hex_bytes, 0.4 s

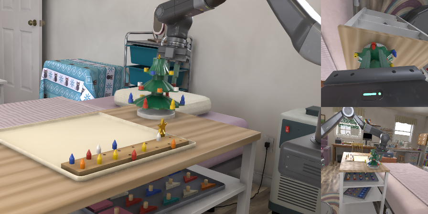R 47 254 1530, -10 97 -23, 91 0 -41, 22. Base. Camera 1158, 1 22 97, 100 -6 0

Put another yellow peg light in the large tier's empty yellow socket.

614A985707AC80269ACC7800800800
